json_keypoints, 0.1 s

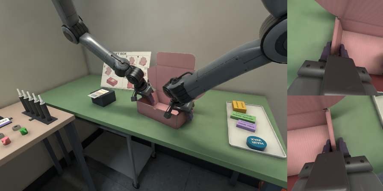R 299 -153 27, 45 -21 -87, -22 -97 12, 28. L 352 84 40, 46 -9 -88, -22 -98 -1, 31. Base. Camera -307 -278 445, 77 47 -44, 49 -87 -7
{"right": {"points": [244.9, -128.1, 131.2, 303.7, -129.7, 23.9, 293.4, -175.9, 29.6]}, "left": {"points": [296.7, 94.5, 146.0, 346.2, 58.9, 39.6, 357.4, 108.4, 40.3]}, "base": [0.0, 0.0, 0.000]}

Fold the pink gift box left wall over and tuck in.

{"right": {"points": [242.0, -132.7, 120.5, 303.8, -135.2, 14.9, 293.5, -181.4, 20.7]}, "left": {"points": [298.6, 99.1, 142.6, 349.9, 68.4, 35.9, 359.8, 114.1, 37.8]}}
